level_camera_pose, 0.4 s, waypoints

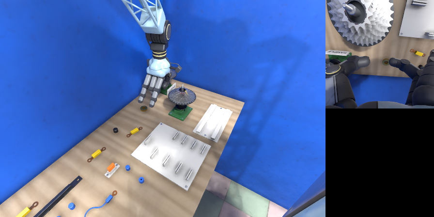R -16 470 668, 1 100 -2, -51 -1 -86, 45, tips 0 -36 158, 30 124 158, 0 33 160, -30 124 157. Camera 597, -1 66 75, 100 1 0
R496617417501600498449499414045t500500500i500500500m500500500r500500500

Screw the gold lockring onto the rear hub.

R472640420501600500431500427046r500501499
